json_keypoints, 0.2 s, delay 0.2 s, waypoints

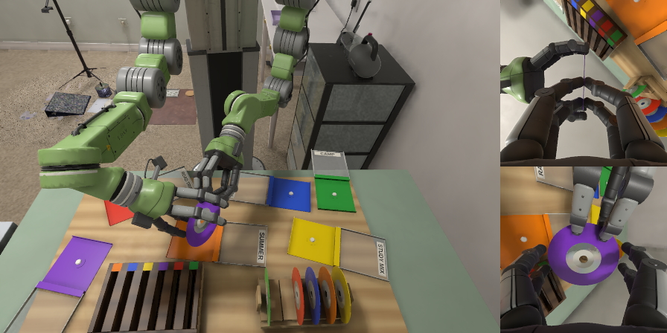R 619 -156 175, 10 71 -70, 29 65 70, 113, tips 18 -64 147, 18 65 147, -18 65 147, -18 -65 147. L 577 -131 187, 84 -45 -30, 12 69 -71, 0, tips 18 6 146, 18 -6 146, -18 -6 146, -18 6 146. Base. Camera 912 -130 662, -64 17 -75, 21 98 4
{"right": {"points": [607.5, -241.0, 259.5, 599.9, -199.8, 128.9, 638.4, -112.8, 221.7], "thumb": [18.4, -64.0, 146.8], "index": [18.4, 65.0, 146.9], "middle": [-18.4, 65.0, 146.9], "ring": [-18.4, -65.1, 146.9]}, "left": {"points": [476.0, -76.5, 223.0, 577.8, -124.1, 179.6, 575.4, -138.0, 193.8], "thumb": [18.4, 6.0, 145.7], "index": [18.4, -6.0, 145.8], "middle": [-18.4, -5.9, 145.8], "ring": [-18.4, 6.0, 145.8]}, "base": [0.0, 0.0, 0.000]}

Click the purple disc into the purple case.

{"right": {"points": [607.6, -240.6, 259.5, 602.8, -193.4, 135.2, 636.0, -118.5, 215.3], "thumb": [18.4, -54.1, 146.3], "index": [18.4, 53.3, 146.4], "middle": [-18.4, 53.4, 146.4], "ring": [-18.4, -53.4, 146.3]}, "left": {"points": [474.8, -76.8, 222.9, 577.0, -123.7, 180.0, 574.6, -137.7, 194.1], "thumb": [18.4, -4.0, 141.4], "index": [18.4, 8.2, 138.5], "middle": [-18.4, 9.1, 138.6], "ring": [-18.4, -8.2, 138.5]}, "base": [-0.1, 0.3, -0.001]}
